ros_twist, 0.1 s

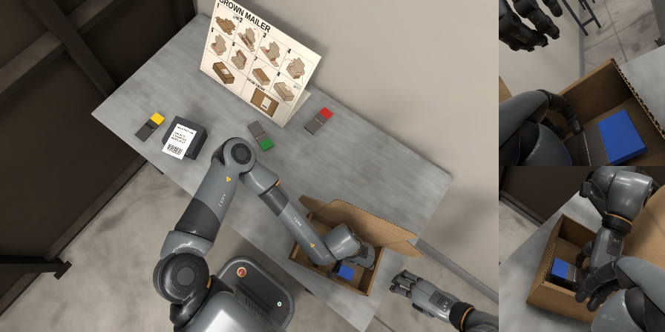R 399 -273 944, -1 0 -100, 9 100 0, 52, tips 17 13 123, 27 80 124, 6 81 125, -16 81 121. L 413 -122 845, -1 6 -100, -38 92 6, 24, tips 17 -19 108, 26 -74 109, 6 -45 63, -14 -42 57. Base. Camera 192 130 1827, 25 18 -95, 62 -78 1

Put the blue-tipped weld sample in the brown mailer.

right_twist: {linear: {x: 0.000, y: 0.000, z: 0.000}, angular: {x: 0.00, y: 0.00, z: 0.00}}
right_gripper: {position: 0.051}
right_thumb: {thumb_x: 0.000, thumb_y: 0.000, thumb_z: 0.000}
right_index: {index_x: 0.000, index_y: 0.000, index_z: 0.000}
right_middle: {middle_x: 0.000, middle_y: 0.000, middle_z: 0.000}
right_ring: {ring_x: 0.000, ring_y: 0.000, ring_z: 0.000}
left_twist: {linear: {x: -0.001, y: -0.004, z: -0.094}, angular: {x: 0.01, y: 0.01, z: -0.04}}
left_gripper: {position: 0.009}
left_thumb: {thumb_x: 0.000, thumb_y: 0.000, thumb_z: 0.000}
left_index: {index_x: 0.001, index_y: 0.009, index_z: -0.001}
left_middle: {middle_x: 0.000, middle_y: 0.000, middle_z: 0.000}
left_ring: {ring_x: 0.000, ring_y: 0.000, ring_z: 0.000}
cmd_vel: {linear: {x: 0.000, y: 0.000}, angular: {z: 0.00}}
